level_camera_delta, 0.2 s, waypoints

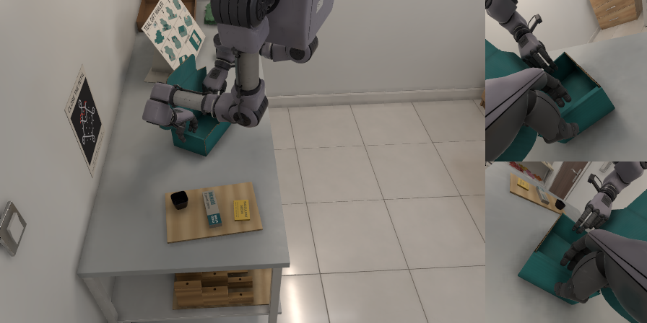R -117 1035 1311, -8 99 -14, -47 -16 -87, 31, tips 15 23 124, 22 69 125, 5 69 125, -11 41 63, -27 38 58. L -214 1029 1128, 4 99 9, -50 10 -86, 40, tips 15 -19 124, 23 -74 125, 5 -74 125, -11 -40 64, -27 -38 58. Base. Camera 1110, -1 72 69, 100 2 0

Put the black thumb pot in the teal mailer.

R500500500500500500499t500500500i500501500m500500500r500499503l500500501 L500500500500500500518t500511500i501489500m500489500r500500501l500500501 B500500500
